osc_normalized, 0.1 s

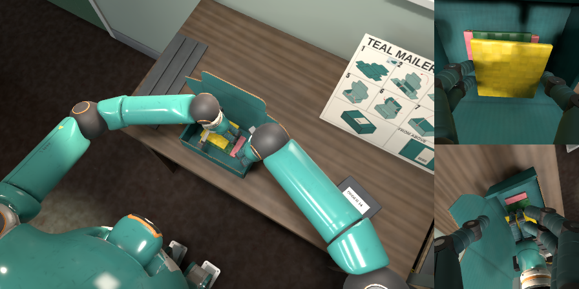R 487 -123 212, 20 18 -96, -90 42 -11, 45, tips 0 -31 145, 12 31 146, -12 30 147. L 519 17 80, 15 -1 -99, 4 100 0, 83, tips 0 53 146, 12 -47 147, -12 -48 147. Base. Camera 244 -221 1042, 23 22 -95, 50 -86 -8

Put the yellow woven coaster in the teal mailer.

[0.000, 0.000, 0.000, 0.000, 0.000, 0.000, 0.29, 0.000, 0.000, 0.000, 0.000, 0.000, 0.000, 0.000, 0.000, 0.000, 0.009, -0.021, -0.064, 0.002, 0.001, -0.007, -0.09, 0.000, 0.000, 0.000, 0.000, 0.000, 0.000, 0.000, 0.000, 0.000, 0.000, 0.000, 0.000]
